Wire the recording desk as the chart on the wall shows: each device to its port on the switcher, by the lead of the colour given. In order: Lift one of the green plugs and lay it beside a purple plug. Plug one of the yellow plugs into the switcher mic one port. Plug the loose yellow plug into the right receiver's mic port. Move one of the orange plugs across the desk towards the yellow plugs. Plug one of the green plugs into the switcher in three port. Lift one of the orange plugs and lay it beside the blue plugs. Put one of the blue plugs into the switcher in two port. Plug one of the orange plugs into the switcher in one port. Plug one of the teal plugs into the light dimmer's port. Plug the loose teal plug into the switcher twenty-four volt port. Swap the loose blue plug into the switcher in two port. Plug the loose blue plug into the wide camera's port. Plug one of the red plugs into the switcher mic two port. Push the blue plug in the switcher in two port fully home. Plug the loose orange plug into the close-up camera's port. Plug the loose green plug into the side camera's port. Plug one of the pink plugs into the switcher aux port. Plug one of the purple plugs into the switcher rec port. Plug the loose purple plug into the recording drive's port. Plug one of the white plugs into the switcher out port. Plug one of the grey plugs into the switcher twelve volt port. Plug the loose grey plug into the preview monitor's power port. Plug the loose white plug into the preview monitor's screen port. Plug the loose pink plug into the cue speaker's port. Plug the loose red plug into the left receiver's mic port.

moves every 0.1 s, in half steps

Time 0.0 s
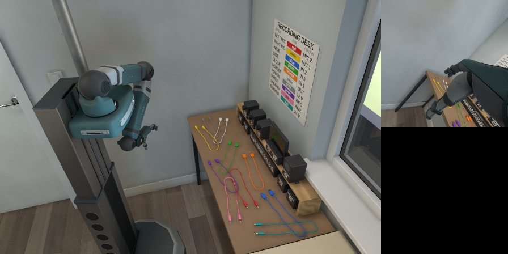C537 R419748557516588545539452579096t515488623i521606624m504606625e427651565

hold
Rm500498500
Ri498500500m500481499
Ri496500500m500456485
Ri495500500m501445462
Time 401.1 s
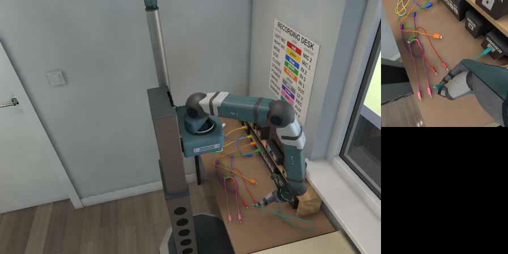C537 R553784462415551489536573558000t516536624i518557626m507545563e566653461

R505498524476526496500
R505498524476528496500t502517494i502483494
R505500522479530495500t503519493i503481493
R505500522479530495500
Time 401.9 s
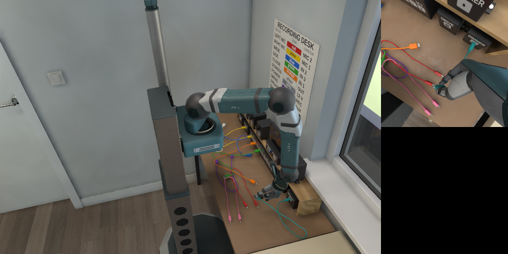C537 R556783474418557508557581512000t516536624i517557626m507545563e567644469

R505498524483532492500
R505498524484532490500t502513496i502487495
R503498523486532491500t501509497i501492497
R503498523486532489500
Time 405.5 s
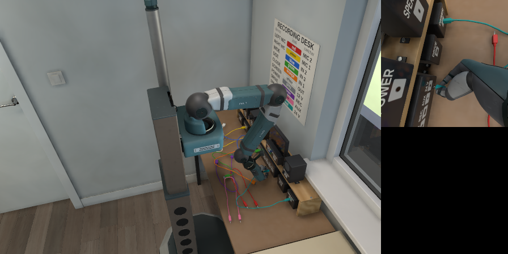C537 R576795525557550565513572432001t517535624i516558626m507545563e576670520

R500500498
hold
hold
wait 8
R503500503502502499500
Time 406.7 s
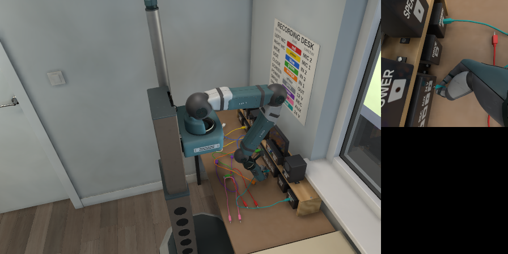C537 R576795525557550565513572432001t517535624i516558626m507545563e576670519

R509502504505506497500
R512502503
R510502502502502499500
R510500502
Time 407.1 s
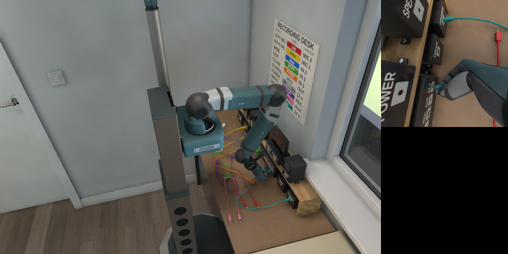C537 R578796526560548564513574434001t517535624i516558626m507545563e576670520

R510500502
Ri502489496
R506500501t501511497i502487495
Rt502513496i503485494
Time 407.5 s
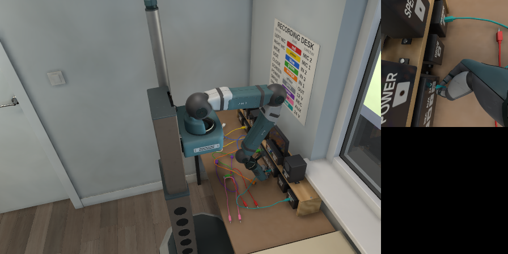C537 R579796526560548564513574434001t516535624i516557626m507545563e576670520

Rt502515495i503484494
Rt502517494i503483493
Rt502519493i503481492
hold
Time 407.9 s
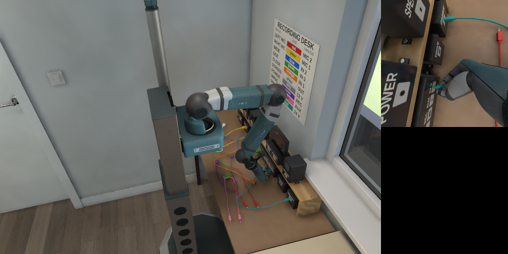C537 R579796526560548564513574434000t516536624i516557626m507545563e576670520

hold
R508498502508510502500t504526489i505474487
R512498503516520504500t504527488i505472486
R513498505519524505500t505528488
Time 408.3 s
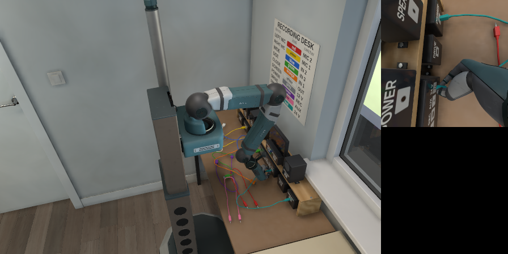C537 R580795526565545562505578438000t515536624i516557626m507545563e576670520

R517498506520524503500
R521498507520526503500
R523498507518524502500
R523498507512514501500
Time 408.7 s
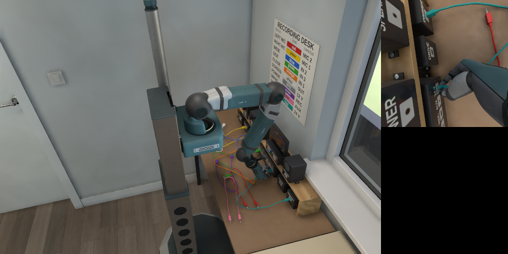C537 R581795526573540555493585448000t512538624i516558626m507545563e575669522

R519498507504504499500t506526488
R510498502493490496500
R504498499485480494500
R500500498481474493500
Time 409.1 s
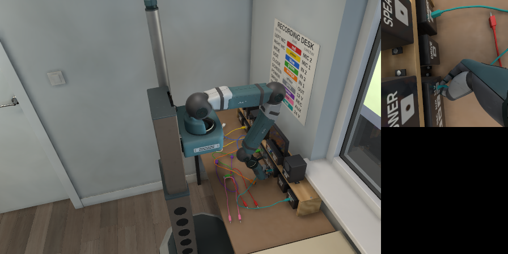C537 R581795526569542559499582443000t512538623i516558626m507545563e575669522

R499500496481474493500
R499500496481476493500
R499500498484478496500
R498500500490486498500
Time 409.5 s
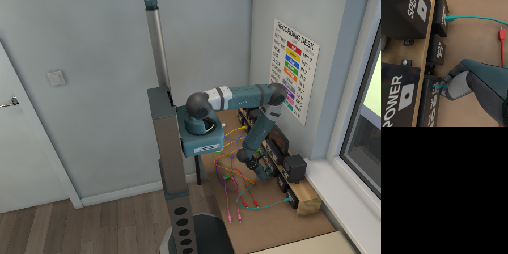C537 R581795526560548564512574434000t515537624i516558626m507545563e576669520

Rt503523490i505473487
Rt502516494i503480492
Rt501511496i502485494
R498500500t501515495i503482493
Rt501518494i504479492
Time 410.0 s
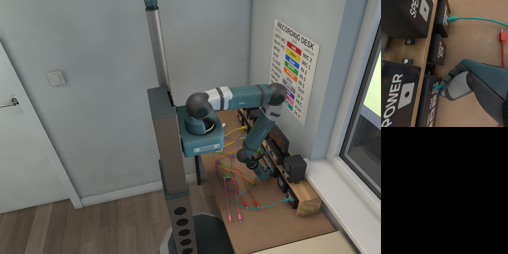C537 R581796526560548564513574434000t515536624i516558626m507545563e576669520

Rt501521492i504477490
Rt501520493i502479491
Rt501521492i500477490
Rt501516494i497481491
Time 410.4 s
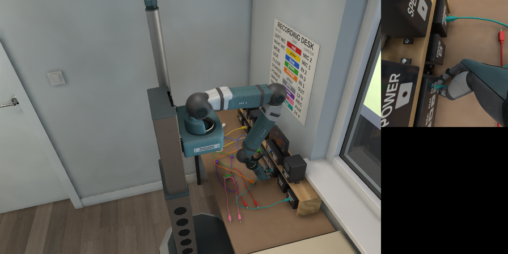C537 R580796526560548564512574434000t514537624i526555626m507545563e576670520

Rt501505498i494496498
Rt503499500i500502500
Rt503497500i500505501
Rt503496500i500507500m500500501
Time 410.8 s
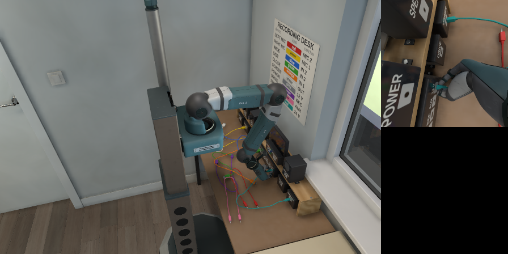C537 R581795526560548564513574433003t513534624i521559626m507545563e576669520

Rt502495500i498506500m500499505
Rt501497500i496503499m500498507
R500500500t500499500m500498508
R499498498i497499500m500500506
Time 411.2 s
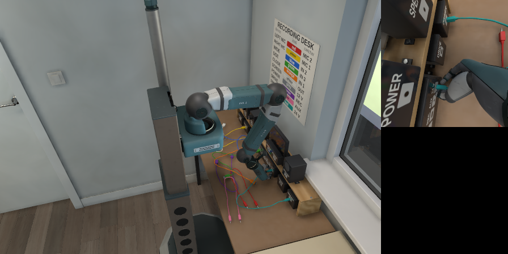C537 R581796526560548564513574434008t515530624i517564625m507543570e576669520

R488488491500502500500m500501504
R473478485i499499500m500500502
R454478485500502500500m500500502
R447484488
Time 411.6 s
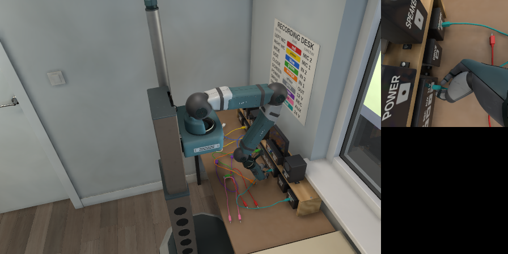C537 R575792524561548563512573433008t515530624i516563626m507543574e576668519

R464492494
hold
hold
R500500500
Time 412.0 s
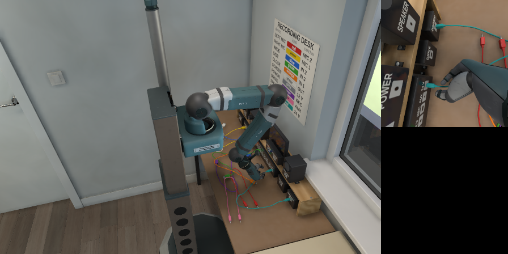C537 R570791523561548563512574433008t515530624i516563625m507543574e576670519

hold
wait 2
R490482498t500494500i499507500
R482466496
R481464495
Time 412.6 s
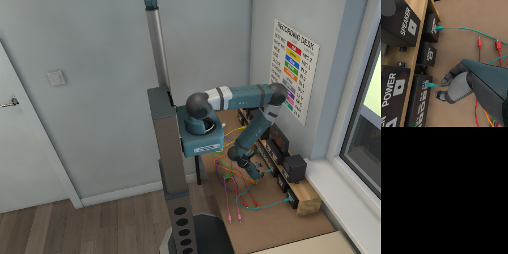C537 R568788522561548563512573433014t515526624i515567625m507543575e576668518

R484470496i500502500
R492484498
R498494501
hold
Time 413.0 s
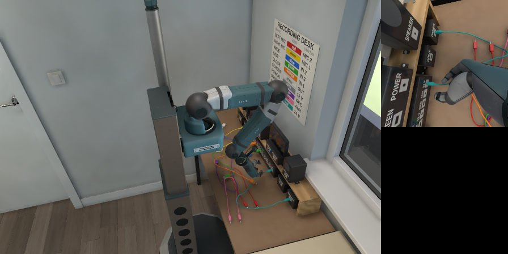C537 R566784522561548563512573433017t515525624i515569626m507543575e576665518

hold
hold
B494500500
B483500500
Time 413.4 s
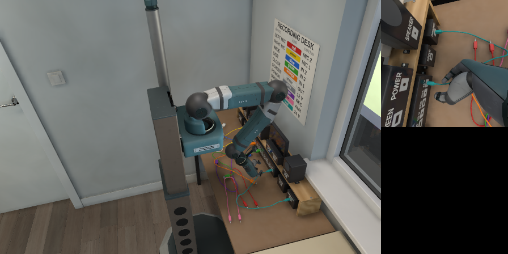C537 R566784522561548563512574433017t515525624i515569626m507543575e576665518

B471500500
B460500500
B450500499
B443500499
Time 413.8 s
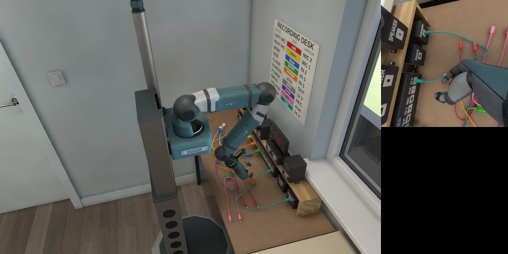C537 R550784518561548563512574433017t515525624i515569626m507543575e560665515

B438500499
B434500500
B433500500
B434500499
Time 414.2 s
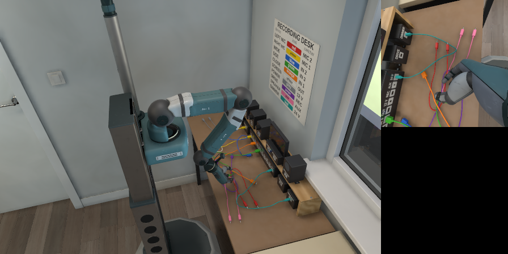C537 R524784513561548563512574433017t515525624i515569626m507543575e533665509

B438500499
B444500499
B451500500
B461500500
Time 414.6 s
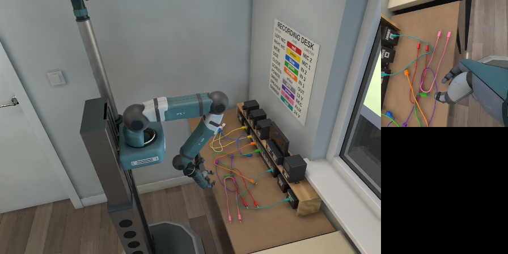C537 R502783508561548563512574433017t515525624i515569626m507543575e510665504

B472500500
B484500500
hold
hold
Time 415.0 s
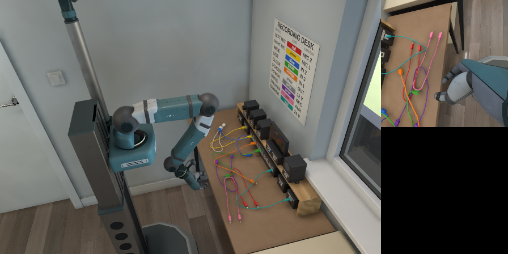C537 R492783506561548563512574433017t515525624i515569626m507543575e502665502

hold
hold
hold
R506500520497488497500
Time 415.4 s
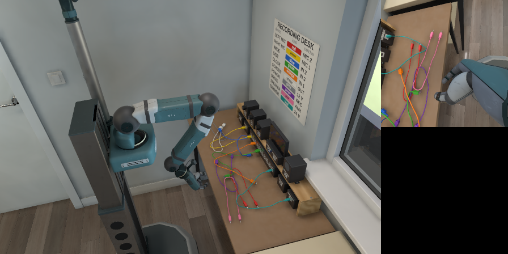C537 R492784506561548563512574433017t515525624i515569626m507543575e502665502

R515500540493476496500
R520500556491468496500
R521498562489466493500
R522498567490464491500
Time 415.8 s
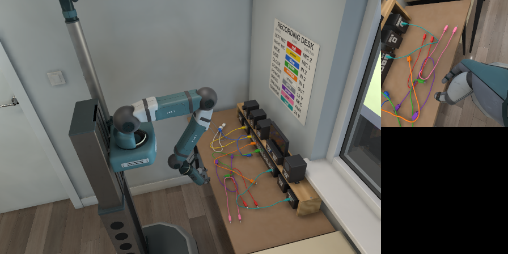C537 R496784516549550572528569433017t515525624i515569626m507543575e500662511

R521498569489464493500
R521500570489464493500
R523498571490464491500
R522498573490466490500
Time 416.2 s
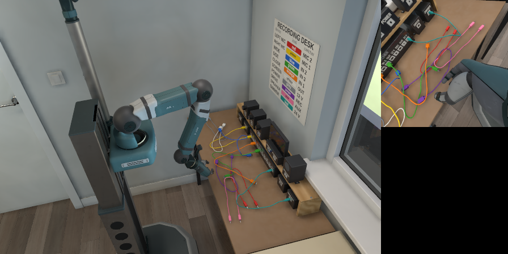C537 R500784531532554578549561438017t515525624i515569626m507543575e496658522

R522498575490466490500
R523498579488466489500
R525498580488464489500
R526498584488464489500
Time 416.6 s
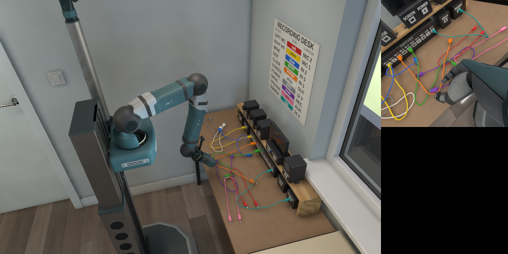C537 R504784547516558579568551448017t515525624i515569626m507543575e491654530

R525498586489466487500
R525498588489466487500
R524498590487464485500
R526498592487464485500
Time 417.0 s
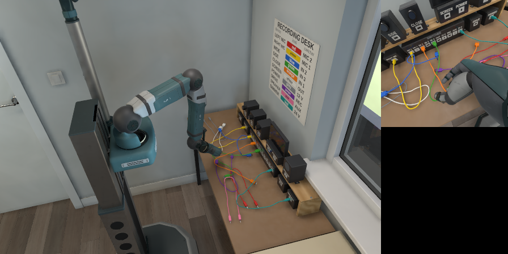C537 R509784563504564577582542461017t515525624i515569626m507543575e486652537

R528498593489466485500
R527496595490468483500
R527498597488466483500
R525498596488468483500
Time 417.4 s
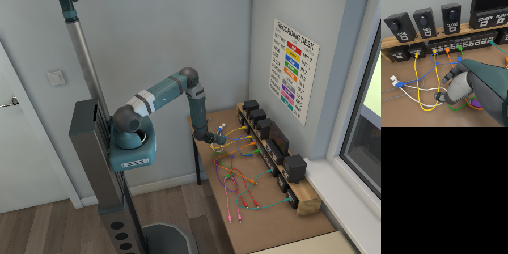C537 R515784586492572569595527484017t515525624i515569626m507543575e481653543

R526500594490468483500
R527502595490470481500
R527504595490470481500
R527508597488470481500
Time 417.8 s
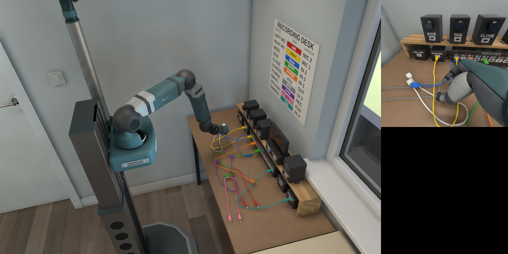C537 R520784606487578561599513504017t515525624i515569626m507543575e477659548

R525512596488470481500
R523522585492474482500
R520532572493478484500
R513540542496488489500
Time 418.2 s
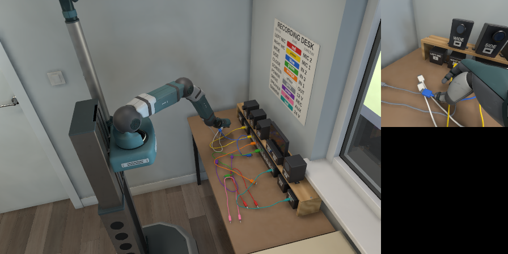C537 R525789624486584552597502523017t515525624i515569626m507543575e474672551

R505538513
R502524499
hold
hold
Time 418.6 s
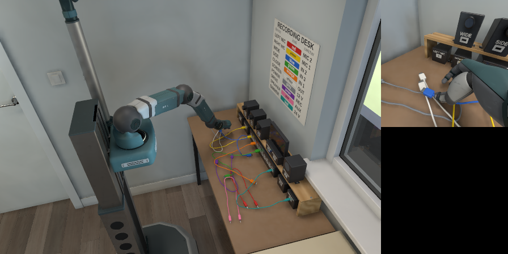C537 R526794626487585551597500525017t515525624i515569626m507543575e473679551

R500500498500500500500
hold
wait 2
R493510513500498500500t500501500i500499500
R488520524500496500500
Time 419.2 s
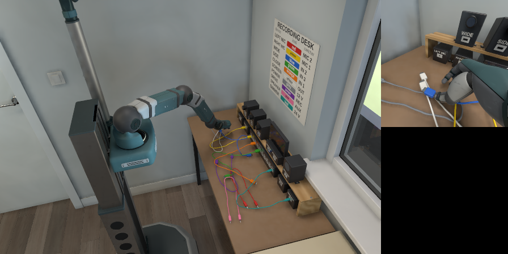C537 R525796628486585551597500526017t515525624i515569626m507543575e473680551

R487526528500496500500
R490524526500496500500i500499500
R492522519
R493520513
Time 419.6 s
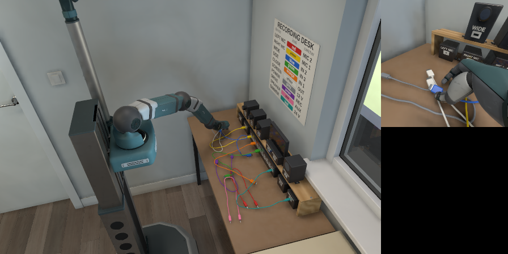C537 R523801632485585550596500528016t515525624i515568626m507543575e470689551

R497518505
R500516502
R502510500t500501500
hold
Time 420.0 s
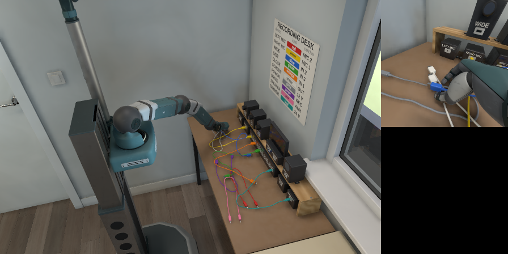C537 R523803633485585551596500528016t515525624i515568626m507543575e468693550

R500504498500500500500
Rt500505500i500495500
hold
Ri500494500
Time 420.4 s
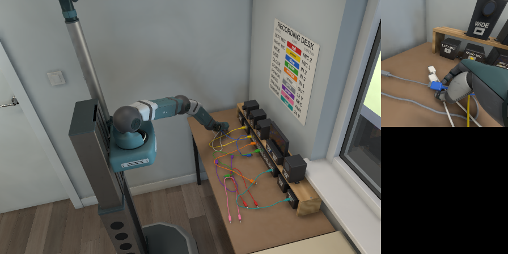C537 R523803633485585551596500528011t516528625i515565626m507543575e468694550

Rt499505500i500494500
Rt499505500i500493500
Rt499505500i501492500
Rt499506499i501491499
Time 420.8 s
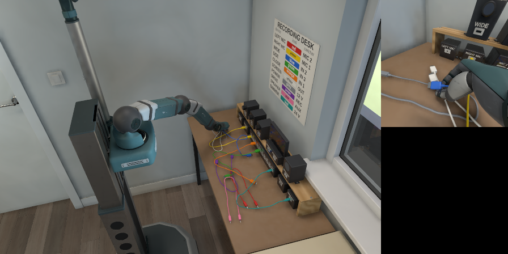C537 R523803633485585551596500528005t516531625i516560627m507543575e468694550

Rt499501500i501490499
Ri501491498
Rt500505499
Rt500513497i502489496m500500497
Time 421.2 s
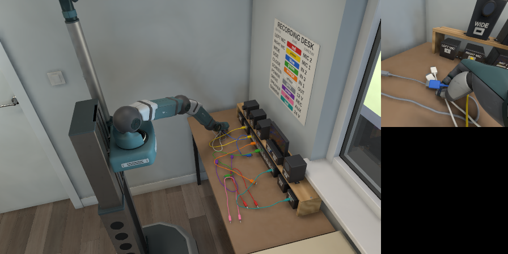C537 R523803633485585551596500528000t516533625i516552626m507543574e468693550

Rt501519494i503483493
Rt501520493i503482492m500500497
Rt501519493m500500497
Ri501483492m500500497
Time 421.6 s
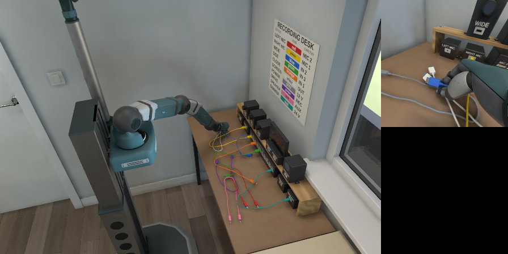C537 R523803633485585551596500528000t517536624i519550625m507544570e468694550

Rm500500497
Rm500500497
Rm500500497
Rm500500497
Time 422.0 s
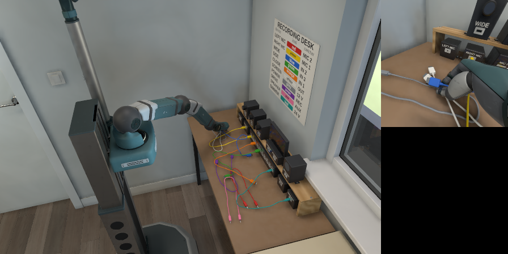C537 R523803633485585551596500528000t517536624i518550625m507544566e468694550

Rm500500497
hold
Rt500511496i501492496m500500501
Rt499498499i498507500m500500506
Rt498489500i497518500m500498508
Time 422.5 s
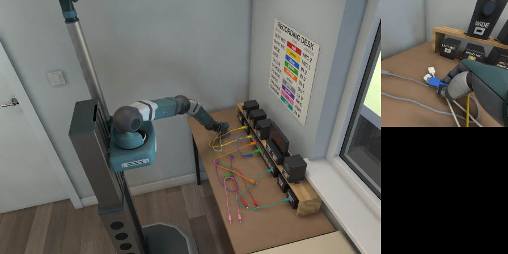C537 R523803633485585551596500528000t517536624i518552625m507543566e468694550

Rt498487500i497519500m499499507
Rt498487501i498515500m499501505
Rt498490500i499509500m500501502
Rt499492500i500505500m500501501
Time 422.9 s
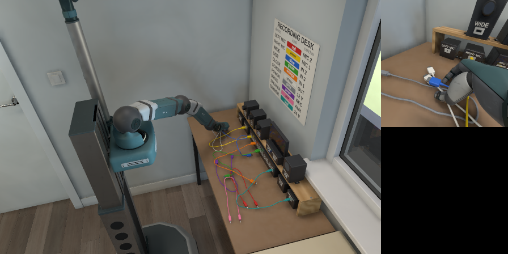C537 R523803633485585551596500528017t516525624i515570625m506543574e468694550

R498500498
R496488491t499503500i500499500
R491474484t500513499i501491499m500500498
R485466474t502520497i502484497m500500497
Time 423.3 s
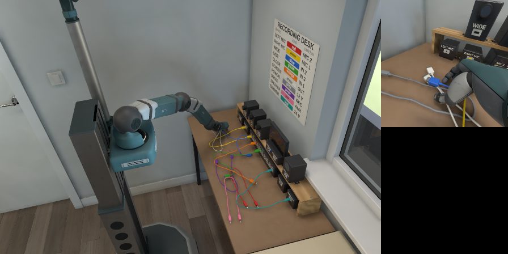C537 R522801631485585551596500528017t515525624i515570625m506543574e470688552

R481466467500500500500t502518496i502484496m500500497
R484472472t500492502i499505502m500500502
R486480478i498511503m500500502
Rm500500502
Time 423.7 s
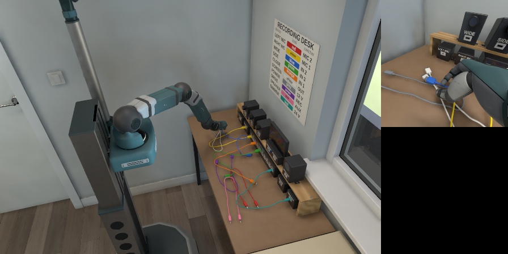C537 R519795625486585551596500528010t516529624i516565625m506543573e471676553

R497498497500500500500m500500501
hold
hold
R500498500
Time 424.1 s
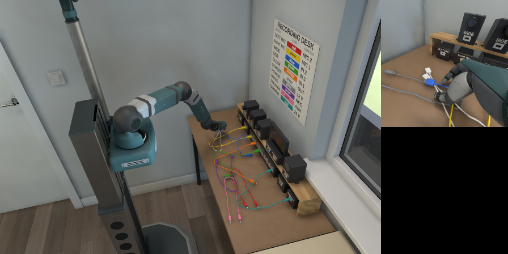C537 R518795625486585551596500528017t515524625i515569625m506543574e471676553

hold
hold
hold
R517494516490494498500
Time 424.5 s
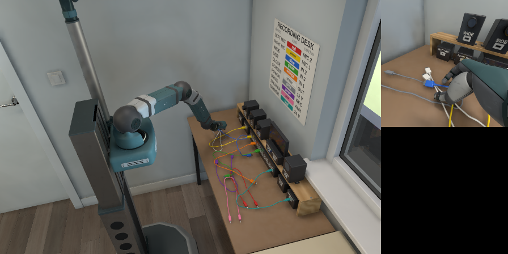C537 R518794625486585551596500528017t515524625i515569625m506543574e471676553

R532488532483486494500
R535486535481484494500
R529488525485486494500
R517492514
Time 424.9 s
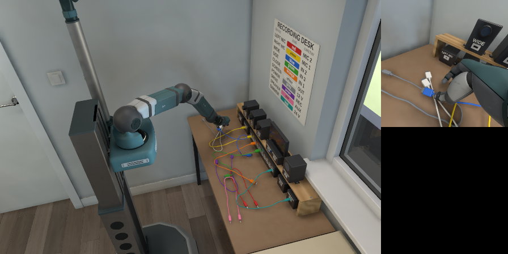C537 R525792631484591539593500537017t515524625i515569625m506543574e471679552

hold
R500500500500500500500
R500500498
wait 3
R490512508500498500500t500491499i500509500
